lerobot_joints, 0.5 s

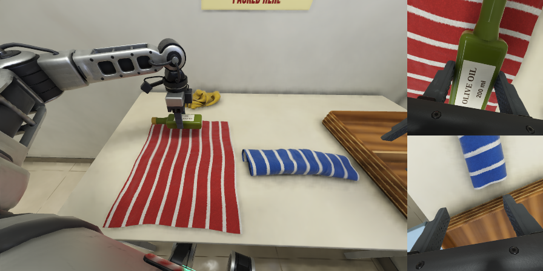R joints 130 68 -121 106 -77 88 -60, 419 -340 152, 8 1 -100, 99 9 8, 75. L joints 92 48 -90 100 -89 91 -22, 459 213 77, 1 1 -100, 96 27 1, 54. Torso joints 314. Base. Head 17 46. Camera 117 24 389, 67 21 -72, 29 -96 0
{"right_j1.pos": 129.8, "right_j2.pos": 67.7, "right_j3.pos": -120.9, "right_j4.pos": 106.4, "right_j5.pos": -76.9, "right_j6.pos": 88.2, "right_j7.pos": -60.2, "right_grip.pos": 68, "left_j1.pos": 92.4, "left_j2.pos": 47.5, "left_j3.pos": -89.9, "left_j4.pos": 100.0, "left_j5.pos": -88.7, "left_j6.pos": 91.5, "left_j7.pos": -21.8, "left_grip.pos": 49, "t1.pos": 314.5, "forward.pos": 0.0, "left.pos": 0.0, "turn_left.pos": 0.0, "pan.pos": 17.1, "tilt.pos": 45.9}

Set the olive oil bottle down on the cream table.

{"right_j1.pos": 129.9, "right_j2.pos": 67.6, "right_j3.pos": -120.8, "right_j4.pos": 106.4, "right_j5.pos": -76.9, "right_j6.pos": 88.3, "right_j7.pos": -60.2, "right_grip.pos": 68, "left_j1.pos": 93.5, "left_j2.pos": 45.5, "left_j3.pos": -91.1, "left_j4.pos": 113.0, "left_j5.pos": -87.2, "left_j6.pos": 90.5, "left_j7.pos": -6.8, "left_grip.pos": 40, "t1.pos": 313.8, "forward.pos": 0.0, "left.pos": 0.0, "turn_left.pos": 0.0, "pan.pos": 17.1, "tilt.pos": 45.9}
